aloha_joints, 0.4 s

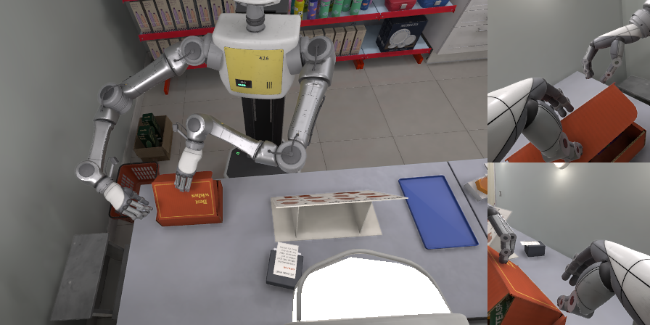R joints 38 66 -46 69 -36 57 122, 650 -339 974, -8 57 -82, 72 60 34, 26, tips 15 30 134, 25 72 135, 6 71 135, -11 72 132. L joints 70 7 -76 108 21 -98 109, 528 -223 989, 13 -24 -96, -99 0 -13, 55, tips 13 -15 134, 25 -86 136, 7 -86 136, -11 -87 131. Torso joints 742. Base. Camera 952 155 1886, -50 -15 -85, -17 98 -7
[1.216, 0.114, -1.332, 1.881, 0.372, -1.714, 1.900, 0.53, 0.013, -0.015, 0.134, 0.025, -0.086, 0.136, 0.007, -0.086, 0.136, -0.011, -0.087, 0.131, 0.656, 1.154, -0.800, 1.208, -0.620, 0.990, 2.123, 0.25, 0.015, 0.030, 0.134, 0.025, 0.072, 0.135, 0.006, 0.071, 0.135, -0.011, 0.072, 0.132, 0.742, 0.000, 0.000, 0.000]

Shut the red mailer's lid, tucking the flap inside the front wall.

[1.214, 0.114, -1.335, 1.879, 0.367, -1.711, 1.901, 0.52, 0.013, -0.015, 0.134, 0.025, -0.086, 0.136, 0.006, -0.085, 0.136, -0.011, -0.087, 0.131, 0.813, 1.082, -0.894, 1.109, -0.737, 1.150, 1.979, 0.25, 0.015, 0.030, 0.134, 0.025, 0.072, 0.135, 0.006, 0.071, 0.135, -0.011, 0.072, 0.132, 0.742, 0.000, 0.000, 0.000]
